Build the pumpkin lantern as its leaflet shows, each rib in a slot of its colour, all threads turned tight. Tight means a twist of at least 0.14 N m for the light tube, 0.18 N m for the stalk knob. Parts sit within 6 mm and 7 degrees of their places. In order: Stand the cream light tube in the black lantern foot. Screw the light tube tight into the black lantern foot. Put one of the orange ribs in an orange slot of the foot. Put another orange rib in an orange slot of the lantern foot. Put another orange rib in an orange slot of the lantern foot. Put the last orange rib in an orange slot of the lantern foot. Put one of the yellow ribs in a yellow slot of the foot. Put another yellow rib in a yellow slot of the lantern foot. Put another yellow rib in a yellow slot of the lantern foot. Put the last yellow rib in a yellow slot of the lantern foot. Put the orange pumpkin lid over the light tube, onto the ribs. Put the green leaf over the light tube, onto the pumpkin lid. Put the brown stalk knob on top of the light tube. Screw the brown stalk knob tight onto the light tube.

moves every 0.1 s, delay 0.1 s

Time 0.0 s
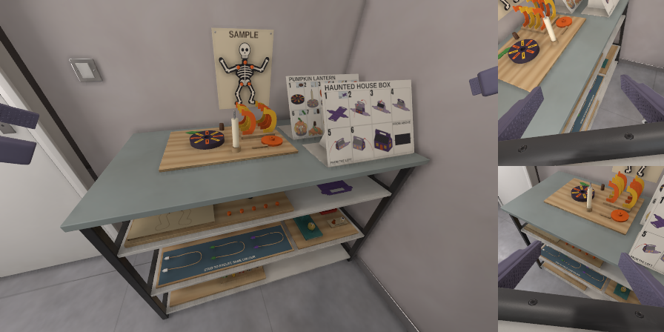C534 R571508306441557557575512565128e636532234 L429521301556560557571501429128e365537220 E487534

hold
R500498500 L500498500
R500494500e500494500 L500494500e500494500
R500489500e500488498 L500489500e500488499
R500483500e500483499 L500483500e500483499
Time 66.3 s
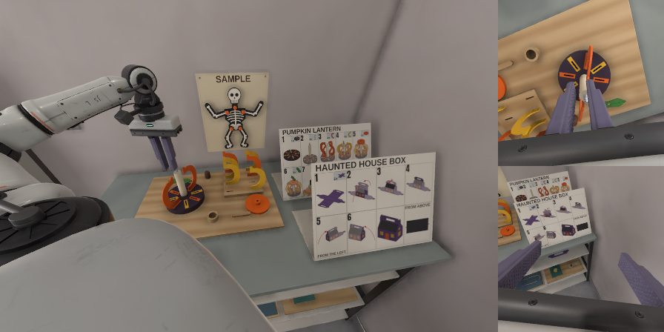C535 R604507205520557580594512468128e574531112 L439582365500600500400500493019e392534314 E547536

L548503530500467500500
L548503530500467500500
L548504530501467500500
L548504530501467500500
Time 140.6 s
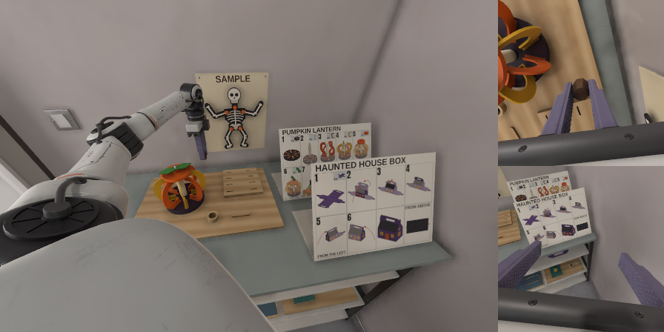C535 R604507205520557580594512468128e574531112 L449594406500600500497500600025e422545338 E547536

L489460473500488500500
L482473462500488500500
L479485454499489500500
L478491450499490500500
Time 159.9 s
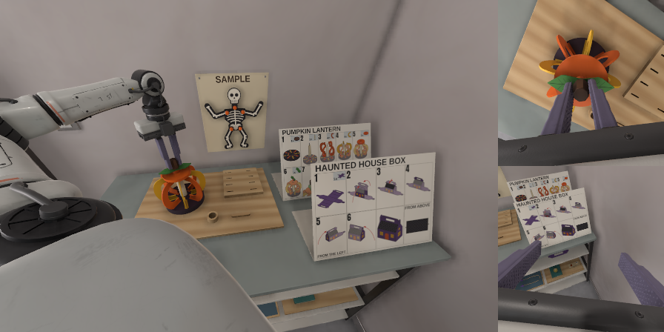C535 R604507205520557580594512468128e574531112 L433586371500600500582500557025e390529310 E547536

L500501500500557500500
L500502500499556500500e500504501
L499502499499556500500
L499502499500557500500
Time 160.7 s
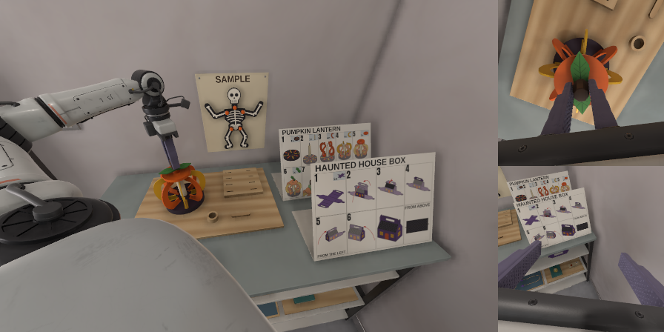C535 R604507205520557580594512468128e574531112 L433587371500600500546500411025e390530310 E547536

L499502499500557500500
L499502500500556501500e500504501
L499502500500556501500
L499501500499556500500
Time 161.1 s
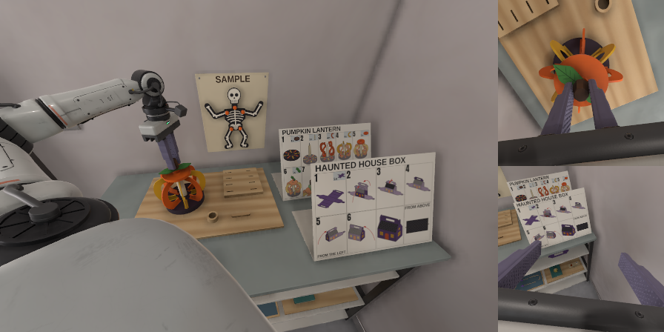C535 R604507205520557580594512468128e574531112 L433587371500600500464500407025e390531310 E547536

L499501500499556500500
L499502500500557500500
L499502500500557501500e501503502
L499502500500556501500
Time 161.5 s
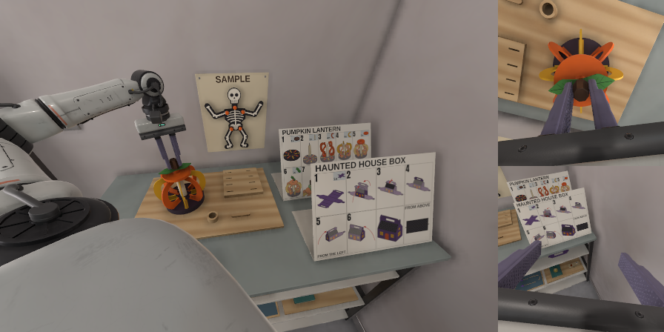C535 R604507205520557580594512468128e574531112 L433587371500600500406500465025e390531311 E547536

L499502500500556500500
L499502500500553500500
L499501501500533501500
L499501501500512501500
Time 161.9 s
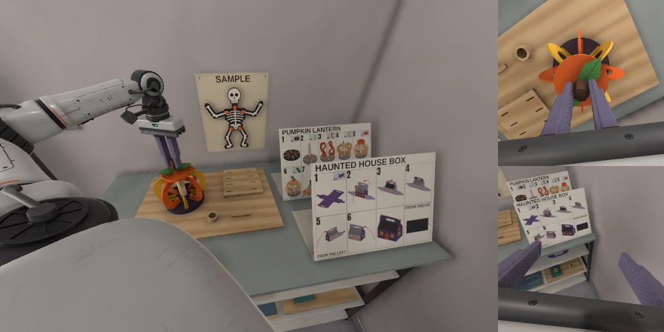C535 R604507205520557580594512468128e575531112 L433587371500600500406500533025e390531310 E547536

hold
hold
L499501500500500500513
hold
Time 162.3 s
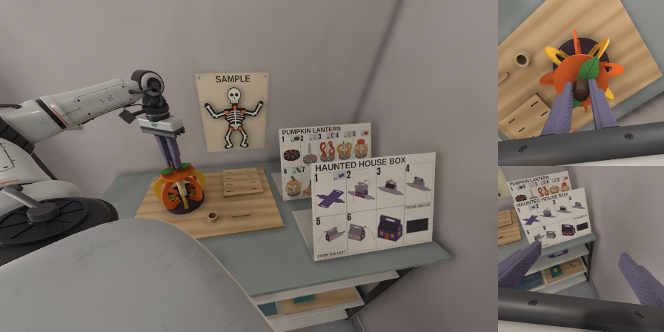C535 R604507205520557580594512468128e575531112 L433586371500600500406500535025e390531310 E547536

hold
hold
L501500500500496500500
L501500500500476501500e500503501
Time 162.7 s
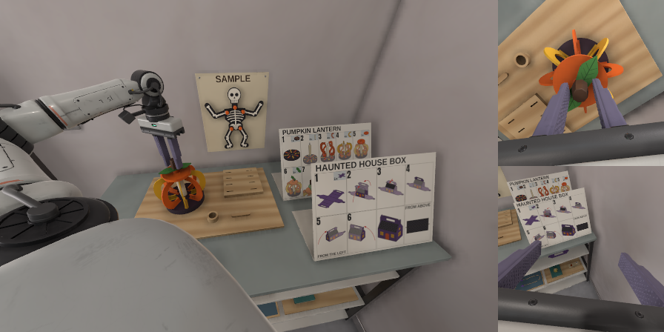C535 R604507205520557580594512468128e575531112 L433587371500600500406500535038e390531310 E547536

L501499500500455500500
L500499501500446500500
L499500500500444500500
L500500500500443500500e500500500
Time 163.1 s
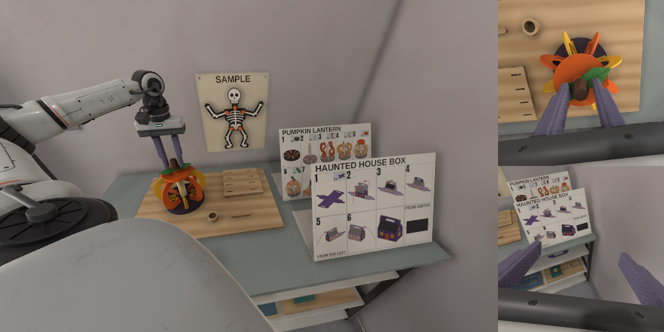C535 R604507205520557580594512468128e574531112 L433587371500600500404500471038e390532310 E547536

L500500500500443500500
L500500500500444500500
L500500500500444500500
L500500500500444500500e500500500
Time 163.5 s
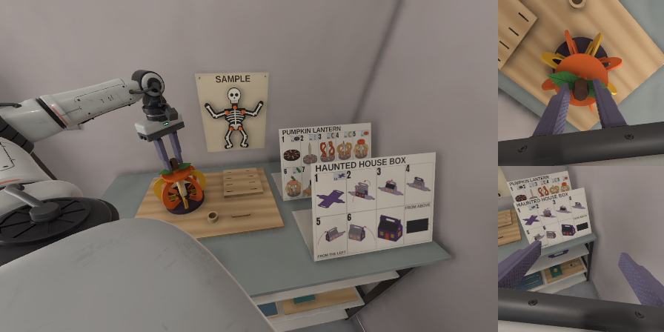C535 R604507205520557580594512468128e575531112 L433587371500600500468500405038e390530310 E547536

L500500500500443500500
L500500500500443500500
L500500500501444500500e500499500
L500500500501444500500
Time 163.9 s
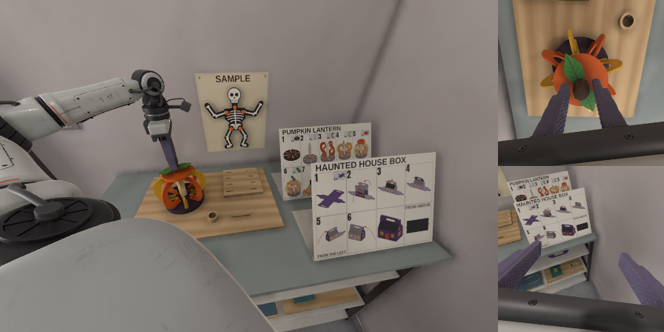C535 R604507205520557580594512468128e575531112 L433587371500600499541500409038e390530310 E547536

L501500500500444500500
L500500500500444500500
L500500500500443500500e500501500
L500500500500443500500
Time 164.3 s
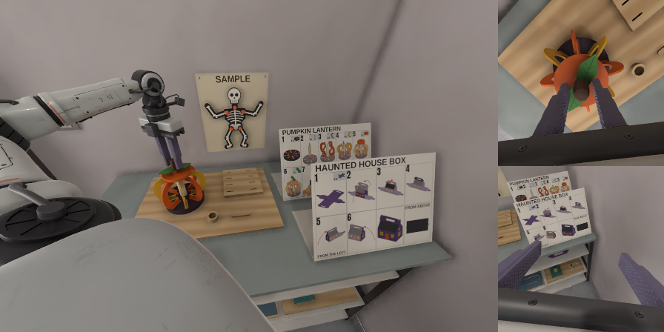C535 R604507205520557580594512468128e575531112 L433587371500600500598500480038e390529310 E547536

L500500500500444500500
L500500500500444500500
L500500500500444500500e500499500
L500500500500443500500
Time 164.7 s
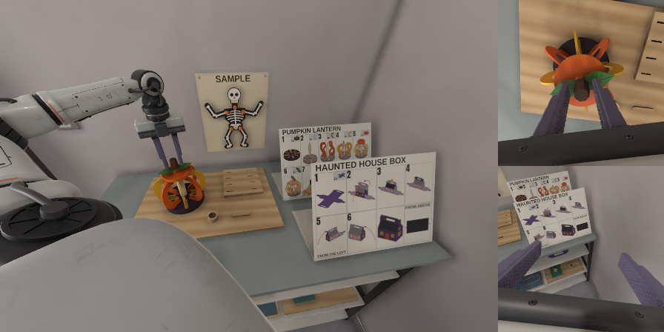C535 R604507205520557580594512468128e575531112 L433587371500600500580500560038e390528310 E547536

L500500500500443500500
L500500500500444501500e500500500
L500500500500444500500
L500500500500444500500
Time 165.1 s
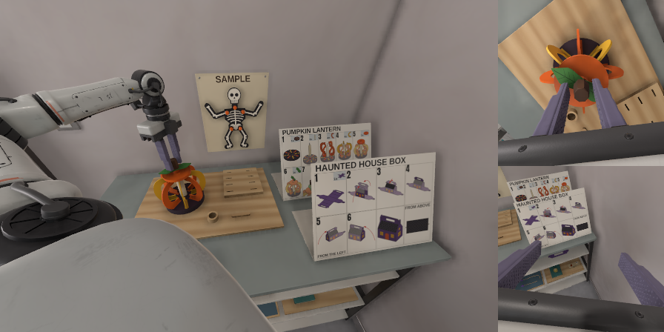C535 R604507205520557580594512468128e575531112 L433587371500600500518500598038e390528310 E547536

L500500500500447500462
L500500500500467500500
L500500500500488500500
hold
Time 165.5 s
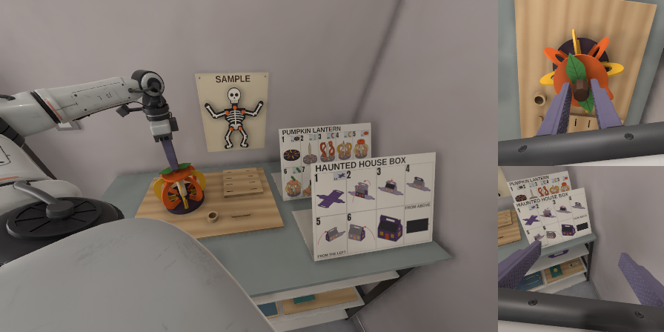C535 R604507205520557580594512468128e575531112 L433587371500600500458500591025e390526309 E547536

hold
hold
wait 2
L500501500500524500500e500504501
L500501500500547500500
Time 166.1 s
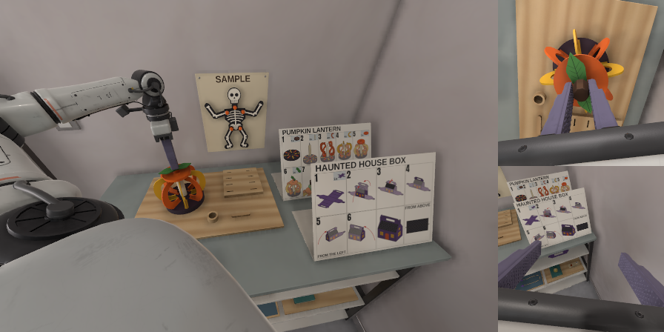C535 R604507205520557580594512468128e575531112 L433587371500600500462500593025e390526309 E547536

L500501500500556500500
L500501500500556500500
L500501500500556500500e500503501
L500501500499557500500
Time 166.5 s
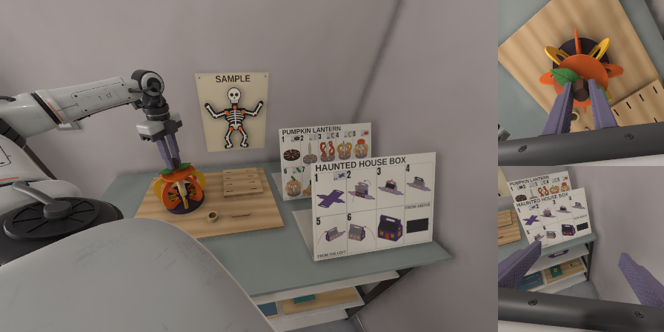C535 R604507205520557580594512468128e575531112 L433587371500600500552500586025e390528310 E547536

L500501500499557500500
L500501499500556500500e500504501
L500501499500556500500
L500501500500557500500
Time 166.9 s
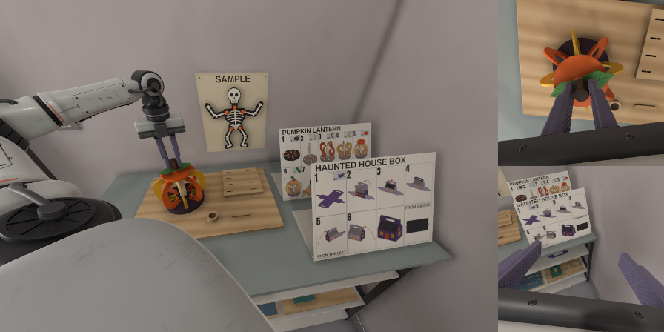C535 R604507205520557580594512468128e575531112 L433587371500600500598500518025e390529310 E547536

L499501500500557500500
L499501500500557500500
L499501500500556500500e500504501
L499501500500556500500
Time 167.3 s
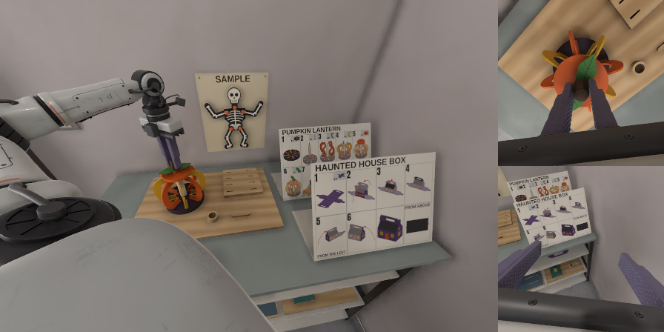C535 R604507205520557580594512468128e575531112 L433587371500600500579500438025e390530310 E547536

L499501500500557500500
L499501500500557500500
L499501500500556500500e500504501
L499501500500556500500
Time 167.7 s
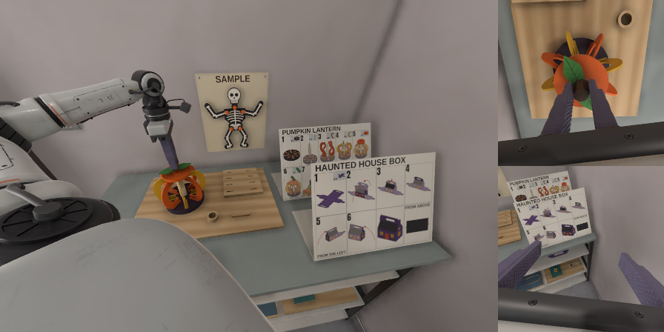C535 R604507205520557580594512468128e574531112 L433587371500600500506500400025e390531310 E547536

L499501500500556501500
L499501500500556501500
L499501500500557500500
L499501500499557500500e500504501
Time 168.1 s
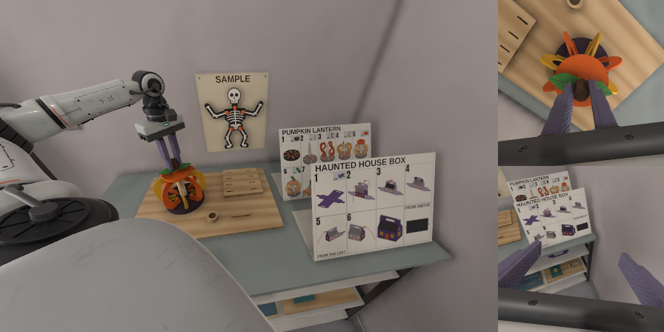C535 R604507205520557580594512468128e574531112 L433587371500600500429500430025e390531310 E547536

L499501500499556500500
L499501501500556500500
L499501501500557500500
L500501501500553500500
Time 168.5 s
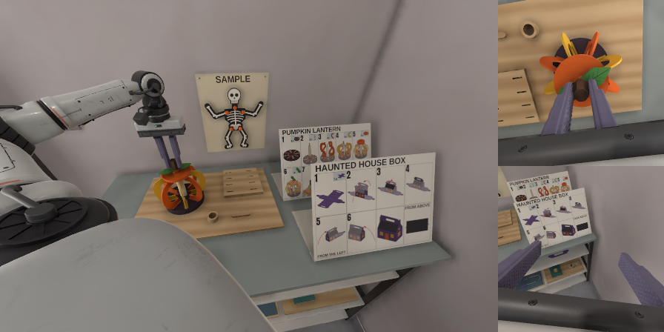C535 R604507205520557580594512468128e574531112 L433587371500600500400500496025e390532310 E547536

L500501501500533500500
L500501501500512500500
hold
hold
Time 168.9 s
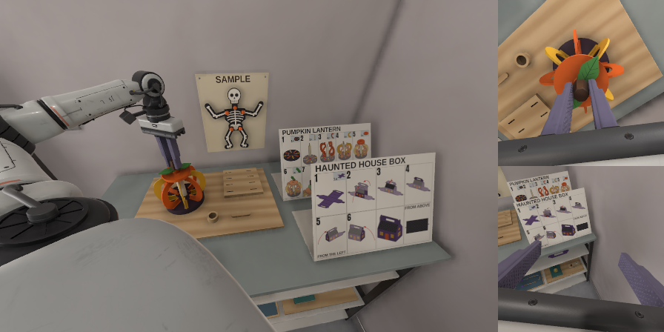C535 R604507205520557580594512468128e574531112 L433587371500600499406500535025e390531311 E547536

hold
hold
hold
L500501501501500500513
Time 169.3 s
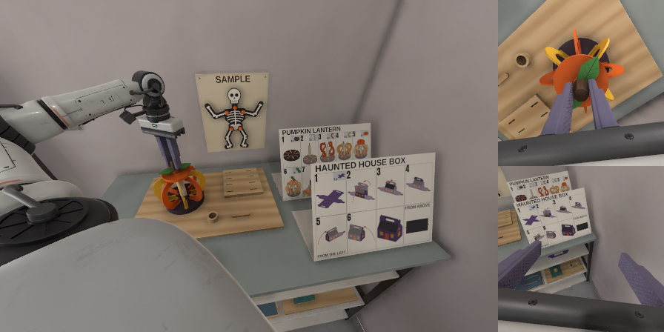C535 R604507205520557580594512468128e574531112 L433587371500600499406500535025e390531311 E547536

hold
hold
hold
hold
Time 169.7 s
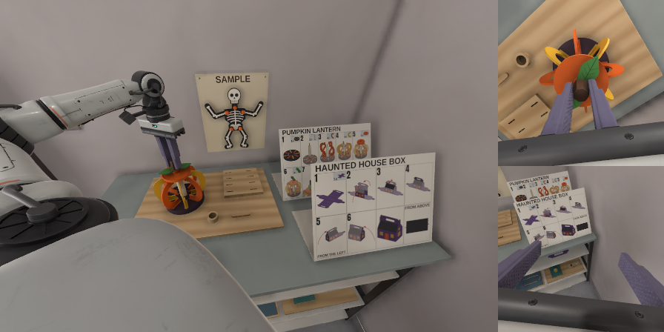C535 R604507205520557580594512468128e574531112 L433587371500600500407500536038e390531310 E547536

hold
L500500499500487500500e501503502
L500499500500464500500
L500499500500448500500
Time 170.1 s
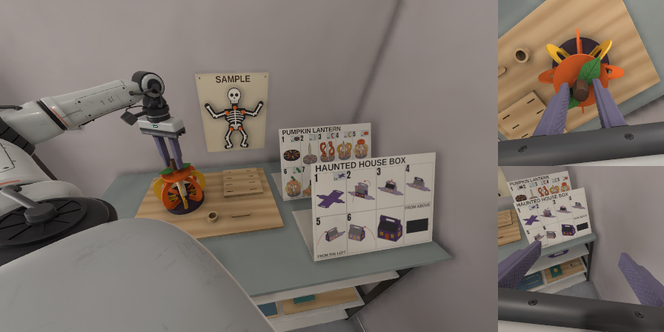C535 R604507205520557580594512468128e575531112 L433587371500600500401500512038e390532310 E547536

L500499500500444500500
L500500500500443500500e500500500
L500500500500443500500
L500500500500443500500
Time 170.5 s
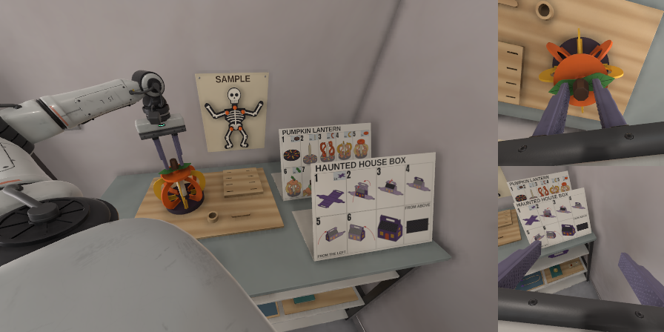C535 R604507205520557580594512468128e575531112 L433587371500600500426500433038e390531310 E547536

L500500500500443500500e500500500
L500500500500443500500
L500500500500443500500
L500500500500442500500
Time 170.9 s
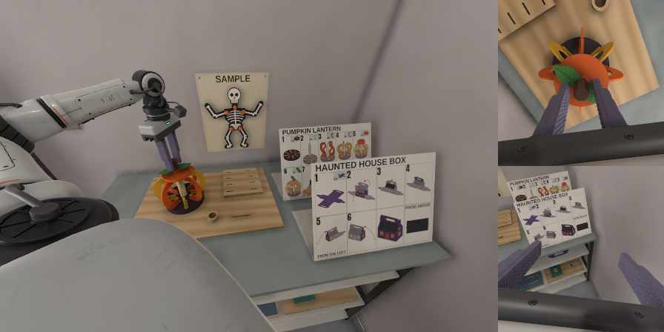C535 R604507205520557580594512468128e575531112 L433587371499600500491500400038e390531310 E547536

L500500500501442500500e499501499
L500500500501443500500
L500500500500443500500
L500500500500443500500
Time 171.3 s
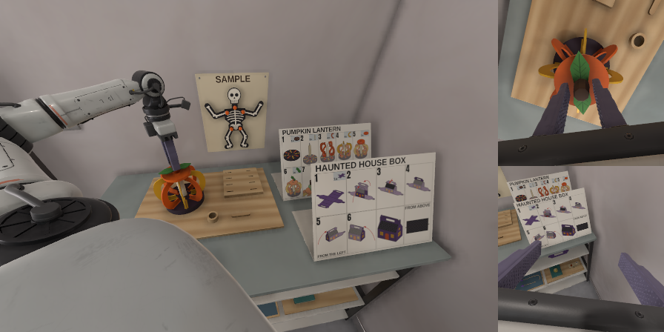C535 R604507205520557580594512468128e575531112 L433587371500600500577500436038e390530310 E547536

L501500500500443500500
L500500500500443500500e500500500
L499500500500443500500
L500500500500443500500
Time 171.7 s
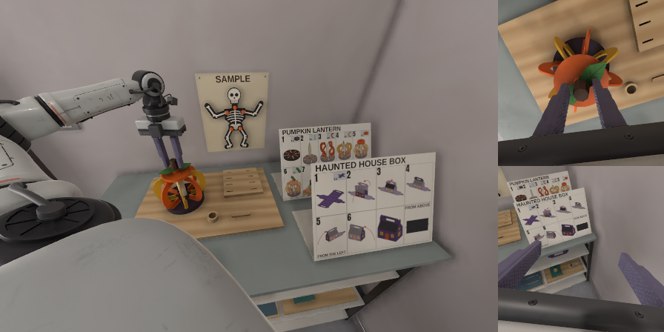C535 R604507205520557580594512468128e575531112 L433587371500600500600500506038e390529310 E547536

L500500500500443501500
L500500500500443501500e500500500
L501500500501443500500
L501500500501456500462
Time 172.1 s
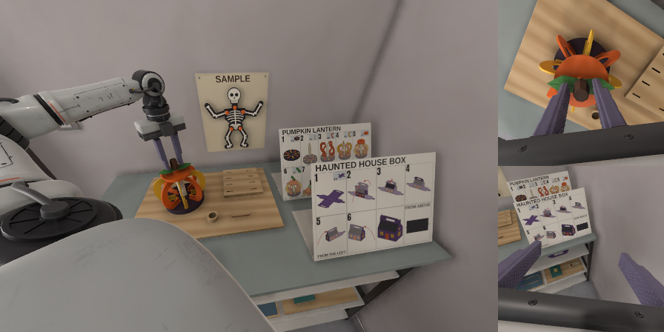C535 R604507205520557580594512468128e575531112 L433587371500600500552500585038e390528310 E547536

L500500500500478500500
hold
hold
hold
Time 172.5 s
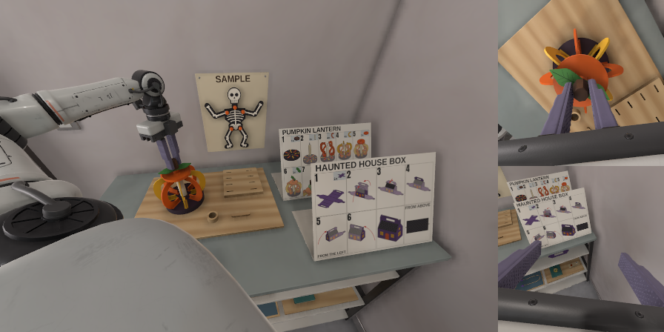C535 R604507205520557580594512468128e575531112 L433587371500600500535500594025e390528310 E547536

hold
hold
hold
hold
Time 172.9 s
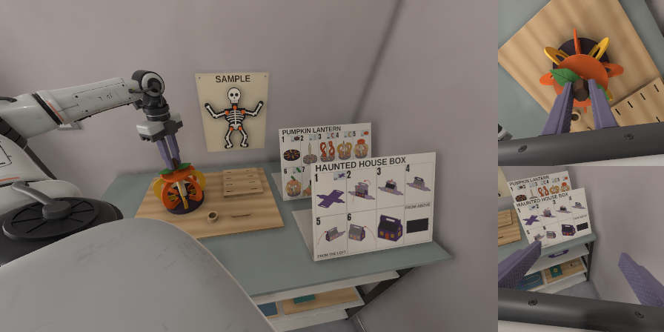C535 R604507205520557580594512468128e575531112 L433587371500600500535500594025e390528310 E547536

L500502500500523500500
L500503500500545500500e500504501
L500504500500553500500
L500504500499554500500
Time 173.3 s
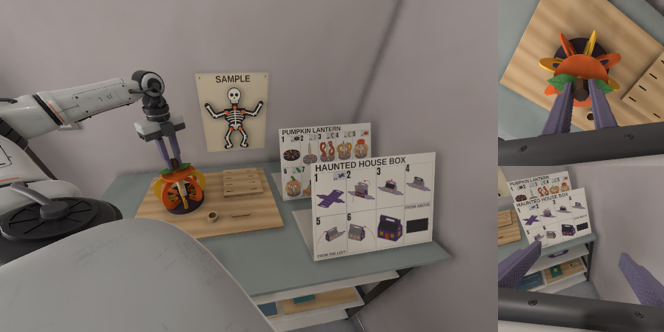C535 R604507205520557580594512468128e575531113 L433587371500600500577500564025e390528310 E547536

L500504500499555500500
L500504500500555500500
L500504500500555500500e500504501
L500504500499554500500e499505500
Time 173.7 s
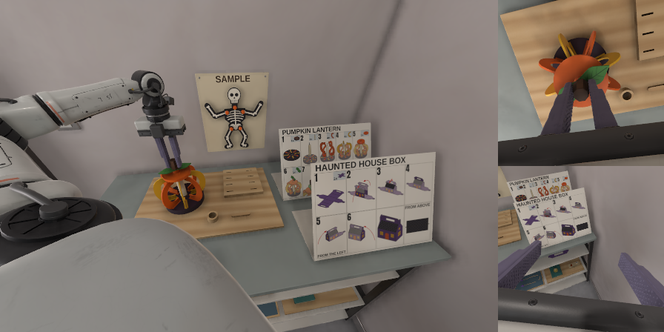C535 R604507205520557580594512468128e575531113 L433587371500600500600500498025e390528310 E547536

L500504500499554500500e500503501
L499504500500555500500e499502499
L499504500500555500500e500501500
L499504500500555501500e501502502
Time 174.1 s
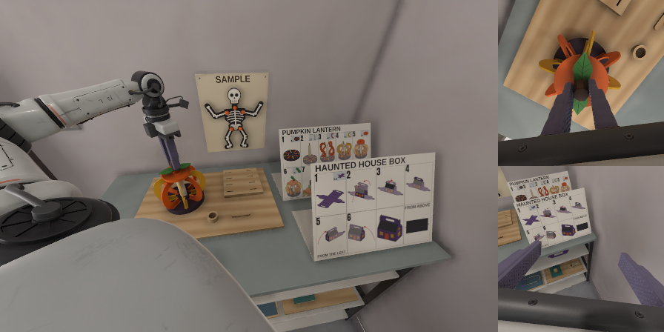C535 R604507205520557580594512468128e574531112 L433587371500600500568500426025e390530310 E547536

L500504500500555501500
L499504500500554501500
L499504500500554500500
L499504501500553500500
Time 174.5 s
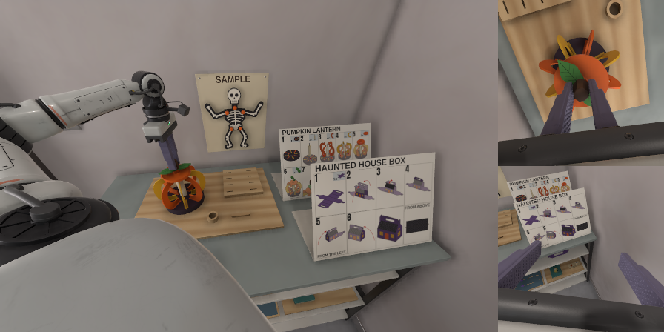C535 R604507205520557580594512468128e574531112 L433587371500600500484500401025e390530310 E547536

L500504501500548501500e501503502
L500504500500541501500e500504501
L499504500499538500500e500504501
L499504500499539500500
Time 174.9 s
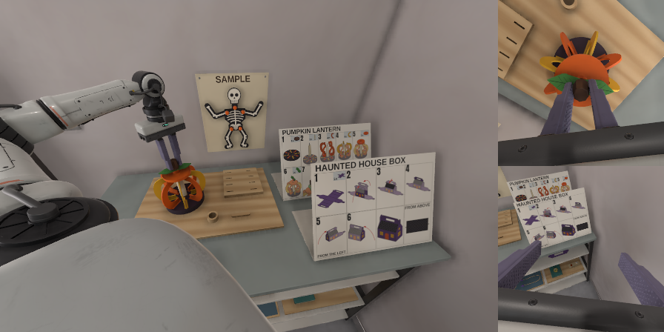C535 R604507205520557580594512468128e574531112 L433587371500600500429500430026e390532310 E547536

L500503500500539500500
L500503500500538500500
L500502500500538500500
L500502500500535501500
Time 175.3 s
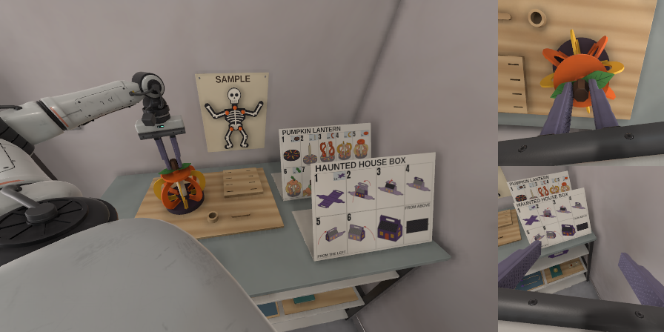C535 R604507205520557580594512468128e575531112 L433588371500600500404500471026e390532310 E547536

L500502500500522501500
L500502500500509500500
hold
hold
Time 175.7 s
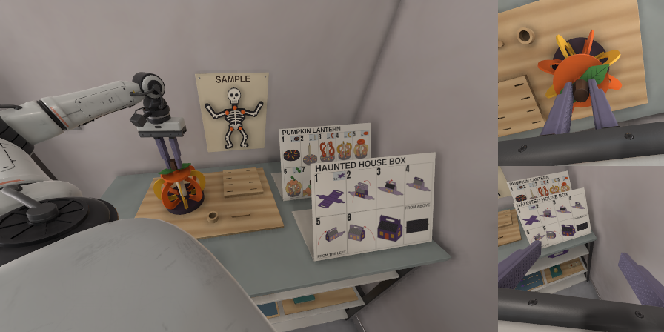C535 R604507205520557580594512468128e575531112 L433588371500600500400500497025e390531310 E547536

L500500500500500500500
hold
hold
hold
